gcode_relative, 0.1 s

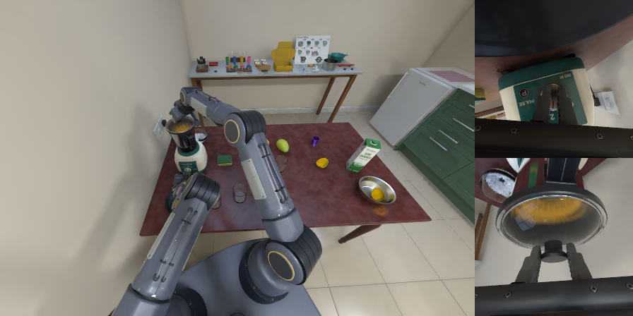R 779 -63 1112, 61 30 -74, -45 89 0, 35. L 665 -7 820, 86 -18 -48, 37 86 34, 9. Base. Head -26 49. Camera 44 -35 1579, 59 -29 -75, -44 -90 0

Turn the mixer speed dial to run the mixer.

T1 G91 G1 X0.0 Y0.0 Z0.0 A0.0 B0.0 C0.0 S25.5
T2 G91 G1 X0.0 Y0.0 Z0.0 A0.0 B0.0 C0.0 S6.5
